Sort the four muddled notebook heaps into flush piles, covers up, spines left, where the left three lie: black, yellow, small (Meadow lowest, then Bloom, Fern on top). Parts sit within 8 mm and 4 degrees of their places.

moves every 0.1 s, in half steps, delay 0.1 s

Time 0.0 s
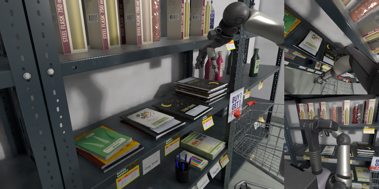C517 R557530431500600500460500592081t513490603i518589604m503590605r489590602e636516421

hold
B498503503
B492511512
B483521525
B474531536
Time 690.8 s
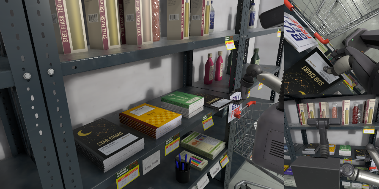C517 R627595523444553564535585461026t512520605i518559605m503559605r490559602e694590470

R497544501
hold
R498508499
hold
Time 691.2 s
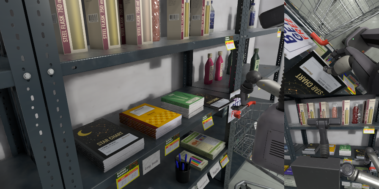C517 R627603523444553564535585460026t512520605i518559605m503559605r490559602e695593467

hold
hold
Re503490499
Re511478493
Re511468493
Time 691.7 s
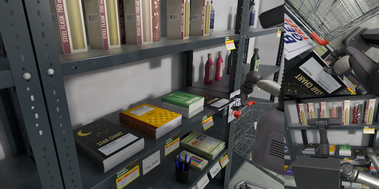C517 R627604523444553564535585460026t512520605i518559605m503559605r490559602e696593467

Re514464490
Re512464492
Re509462493
Re512462490
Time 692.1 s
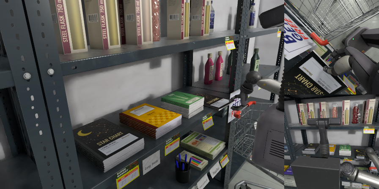C517 R627604523444553564535585460026t512520605i518559605m503559605r490559602e698587466

Re510462491
Re507464492
hold
hold
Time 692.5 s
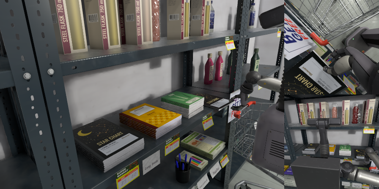C517 R627604523444553564535585460026t512520605i518559605m503559605r490559602e699580464

hold
hold
R488498508
R478498519
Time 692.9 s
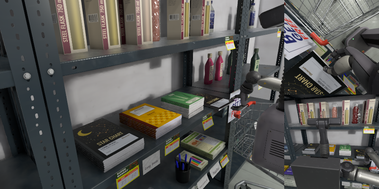C517 R627604523444553564535585460026t512520605i518559605m503559605r490559602e700579464

R467500530
R462500533
R465500530
R473498522501502503500
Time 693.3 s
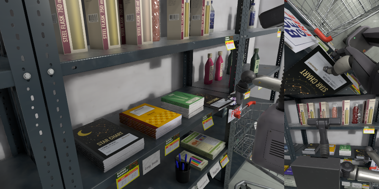C517 R622604527444553564535585460026t512520605i518559605m503559605r490559602e696578469

R488494510515502512500
R498488499531500526500e539508446
R508480490553500546500
R512474485566500559500
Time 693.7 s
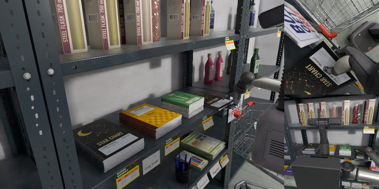C517 R619603530442545568529589466026t512520605i518559605m503559605r490559602e696578469

R511472483566500559500
R508476484555498548500t501505500m500495500r500501500
R502484490536498530500m500499500
R500492496t500505500
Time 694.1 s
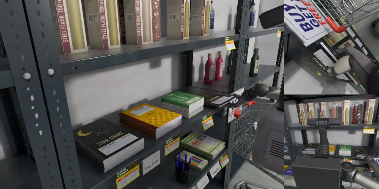C517 R621597528435494576496600505024t512522605i518559605m503559606r490560602e706584449

Rt500504500
Rt500504500
Rt500504500
Rt500504500
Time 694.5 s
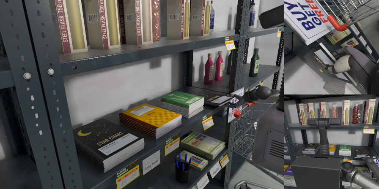C517 R621596528435488575492599509020t513527605i518559605m503560606r490561602e706586445

Rt500504500
Rt500504500
Rt500504500
Rt500504500
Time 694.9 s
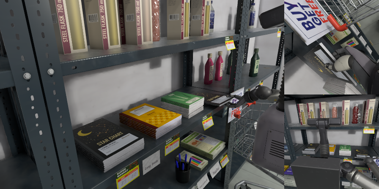C517 R621596528435488575492599509015t513532605i518559605m503560606r490561602e706586445

Rt500505500
Rt500504498i500497499m500497499
Rt501514494i499490498m500494498r500498500
Rt503524486i499483495m500490496r500497500
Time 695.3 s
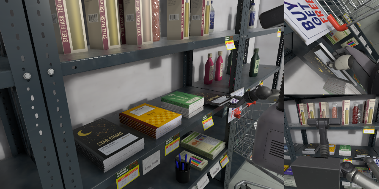C517 R621596528435488575492599509009t513537604i518559605m503559606r490561602e706586445

Rt505528481i499480493m500489496r500495499
Rr500495499
Rt504526483i499480493m501489496
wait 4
R499496497
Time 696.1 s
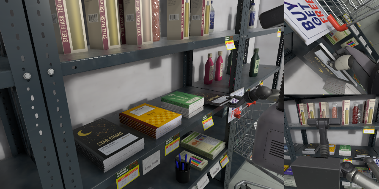C517 R621596528435488575492599509003t513540602i516556605m503557605r489557601e706586445

R499486497
R499472497503500503500
R498450499505500504500
R498432499506500507500
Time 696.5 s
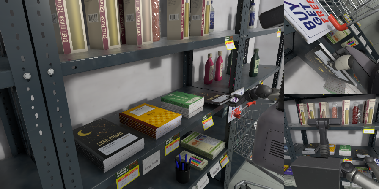C517 R621594528435487575492599510004t513540602i516556605m503557605r489557601e706586445

R498414499508500507500
R499404497509500510500
R499400497509500510500
R499406497509500510500
